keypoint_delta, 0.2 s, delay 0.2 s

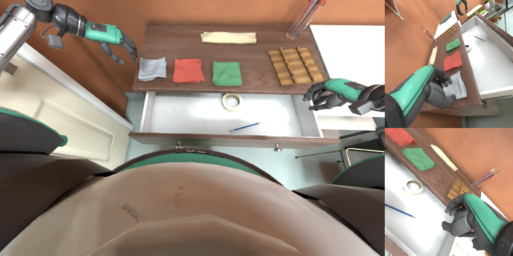R 424 412 241, -1 100 5, -19 -5 98, 22, tips 15 28 124, 21 65 125, 4 65 125, -12 66 122, -27 68 109. L -253 375 408, 11 99 4, -96 11 -25, 28, tips 15 -25 124, 21 -69 125, 4 -68 125, -13 -69 121, -27 -71 109. Base. Head 6 66. Camera 642, -1 94 33, 100 1 0

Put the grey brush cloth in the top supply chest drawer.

R498500501502499495500499504t500500500i500501500m500501500r499500500l500500500 L499505506502499501494501497t500500500i500500500m500500500r500499500l500500500 B500501500
